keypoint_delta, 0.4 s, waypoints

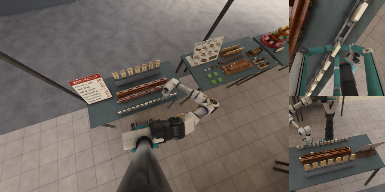R 221 1101 401, 0 100 0, 33 0 -95, 20, tips 0 -17 200, 14 8 200, -13 8 200. Base. Camera 1158, 0 93 36, 100 0 0

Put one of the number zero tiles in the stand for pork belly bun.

R500500500502500494498500507t500505500i497499499m502498499
